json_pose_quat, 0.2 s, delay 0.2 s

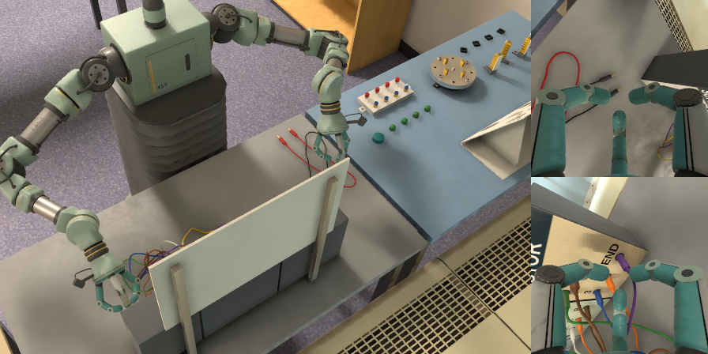R 609 -438 939, 87 2 -49, -49 -1 -87, 29, tips 0 -22 133, 18 11 133, -21 13 133. L 556 294 1001, 54 -17 -82, 79 -24 57, 26, tips 0 21 133, 18 -10 133, -18 -11 133. Base. Camera 1300 -538 2317, -49 37 -79, 57 82 3
{"right": {"position": [0.609, -0.438, 0.939], "rotation": [0.364, -0.617, 0.602, -0.353], "gripper": 0.029, "thumb": [0.000, -0.022, 0.133], "index": [0.018, 0.011, 0.133], "middle": [-0.021, 0.013, 0.133]}, "left": {"position": [0.556, 0.294, 1.001], "rotation": [0.238, 0.768, 0.568, 0.176], "gripper": 0.026, "thumb": [0.000, 0.021, 0.133], "index": [0.018, -0.010, 0.133], "middle": [-0.018, -0.011, 0.133]}, "base": [0.000, 0.000, 0.000]}

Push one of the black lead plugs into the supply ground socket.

{"right": {"position": [0.540, -0.444, 1.018], "rotation": [0.290, -0.680, 0.619, -0.264], "gripper": 0.028, "thumb": [0.000, -0.021, 0.132], "middle": [-0.019, 0.011, 0.133]}, "left": {"position": [0.577, 0.243, 0.920], "rotation": [0.247, 0.790, 0.535, 0.170], "thumb": [0.000, 0.021, 0.132]}, "base": [0.000, 0.000, 0.001]}
